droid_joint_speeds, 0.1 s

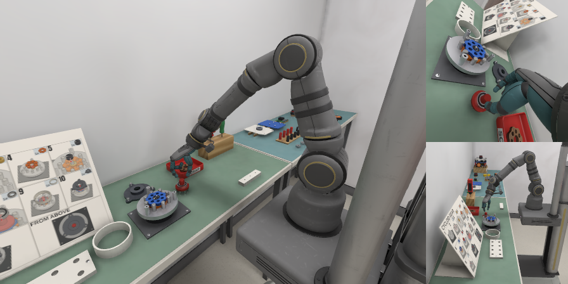R joints -12 13 -2 120 56 30 -89, 448 160 72, 0 0 -100, 58 81 0, 16, tips 13 18 104, 13 57 105, 5 37 62. Torso joints 481. Base. Camera -71 489 453, 67 -63 -39, -69 -73 -1

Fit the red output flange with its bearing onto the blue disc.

[0.00, 0.00, 0.00, 0.00, 0.00, 0.00, 0.00, 0.78, 0.000, 0.000, 0.000, 0.000, 0.000, 0.000, 0.000, 0.000, 0.015, 0.000, 0.000, 0.000, 0.00]
